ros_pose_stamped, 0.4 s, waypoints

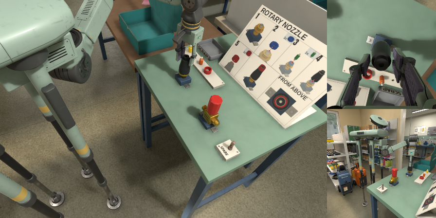R 605 -210 976, 2 1 -100, -1 100 1, 46. Base. Camera 22 -611 1543, 46 40 -79, 69 -72 4
pose: {position: {x: 0.6053, y: -0.2103, z: 0.9764}, orientation: {x: -0.004, y: 1.000, z: 0.003, w: 0.008}}
gripper: {position: 0.0457}
base: {forward: 0.0000, left: 0.0000, turn_left: 0.000}

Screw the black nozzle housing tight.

pose: {position: {x: 0.6057, y: -0.2102, z: 0.9762}, orientation: {x: -0.452, y: 0.892, z: -0.001, w: 0.005}}
base: {forward: 0.0000, left: 0.0001, turn_left: 0.000}
